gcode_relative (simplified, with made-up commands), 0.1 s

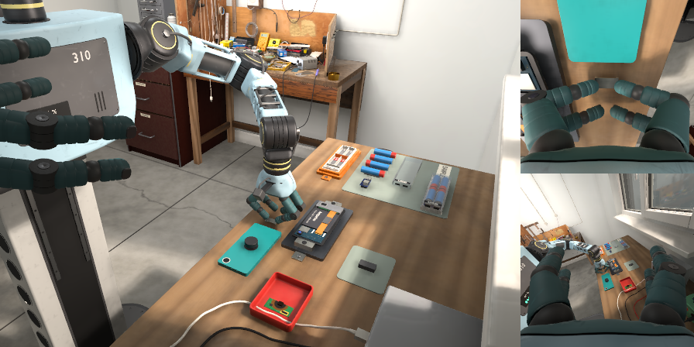R 454 -185 429, 14 98 -11, 94 -17 -28, 112, tips 19 -66 131, 19 66 131, -19 66 131, -19 -66 131. L 371 280 1, 0 0 -100, -100 -7 0, 17, tips 19 16 109, 19 -17 109, -19 -11 107, -19 12 107. Base. Camera 740 -343 531, -48 73 -49, 83 55 1

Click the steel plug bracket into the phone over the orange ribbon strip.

T2 G91 G1 X7.5 Y0.2 Z8.2 A0.0 B0.0 C0.0 S1.8
